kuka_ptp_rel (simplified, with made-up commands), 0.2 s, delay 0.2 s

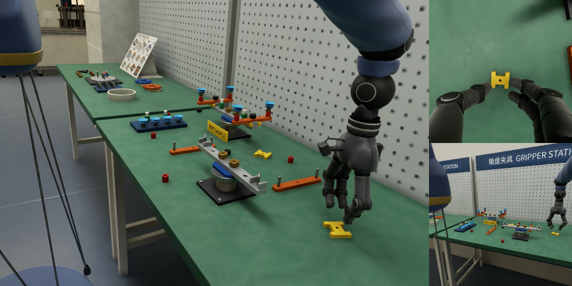R joints 90 67 -115 84 -65 2 42, 712 -668 66, 0 0 -100, 40 91 0, 34, tips 0 -29 177, 15 28 178, -15 27 178. Torso joints 836. Base. Camera 152 -1046 446, 46 80 -38, 88 -48 6

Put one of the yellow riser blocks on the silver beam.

PTP_REL {A1 -0.06, A2 0.05, A3 0.00, A4 0.07, A5 0.06, A6 -0.04, A7 0.01}
GRIP(33.9)
